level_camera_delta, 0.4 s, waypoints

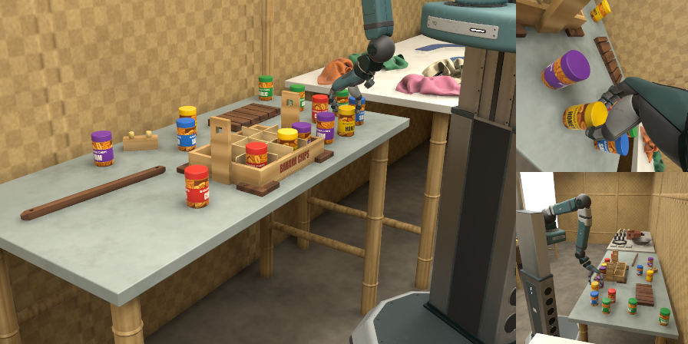R 270 486 1739, 17 94 30, -87 0 49, 49, tips 15 14 124, 21 78 125, 4 78 125. Base. Camera 572, 0 37 93, 100 1 0

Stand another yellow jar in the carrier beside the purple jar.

R500474500500500500483t501518498i499488499m500493499 B500500500
